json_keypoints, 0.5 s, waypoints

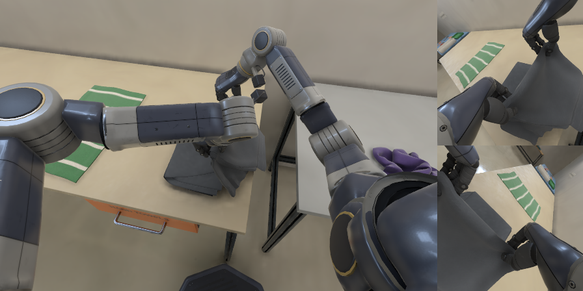R 602 -221 978, 6 -12 -99, 38 92 -9, 2, tips 19 34 125, 22 52 126, 6 49 127, -13 47 122, -28 87 110. L 439 -131 978, 0 -20 -98, -88 -47 9, 1, tips 17 -36 124, 22 -55 126, 1 -50 127, -13 -47 122, -28 -49 110. Base. Head -18 52. Camera 106 -25 1436, 58 -19 -79, -31 -95 0
{"right": {"points": [595.4, -206.8, 1096.8, 598.0, -231.1, 978.8, 606.2, -211.2, 976.8], "thumb": [19.4, 33.9, 125.0], "index": [21.7, 51.7, 126.0], "middle": [6.4, 49.3, 126.7], "ring": [-12.5, 47.0, 122.0], "little": [-28.0, 87.2, 109.9]}, "left": {"points": [439.1, -107.0, 1095.3, 430.1, -135.6, 978.6, 448.8, -125.5, 976.6], "thumb": [16.8, -35.9, 124.4], "index": [22.2, -54.9, 126.0], "middle": [1.5, -49.7, 126.6], "ring": [-12.8, -47.3, 121.7], "little": [-28.0, -49.4, 109.7]}, "base": [0.0, 0.0, 0.000], "head": [-0.312, 0.907]}

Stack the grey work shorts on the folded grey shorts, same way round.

{"right": {"points": [645.8, -108.6, 999.8, 647.3, -144.2, 884.7, 654.7, -126.0, 881.0], "thumb": [18.8, 66.6, 110.3], "index": [18.8, 33.8, 118.0], "middle": [5.0, 38.7, 120.4], "ring": [-12.5, 46.6, 121.8], "little": [-27.8, 88.6, 109.1]}, "left": {"points": [498.5, -16.9, 1000.0, 479.5, -48.9, 885.5, 496.7, -39.6, 881.8], "thumb": [19.2, -68.0, 109.3], "index": [19.3, -36.3, 117.5], "middle": [5.4, -38.0, 120.2], "ring": [-12.6, -47.2, 121.1], "little": [-27.9, -49.4, 109.7]}, "base": [0.1, 0.0, 0.000]}
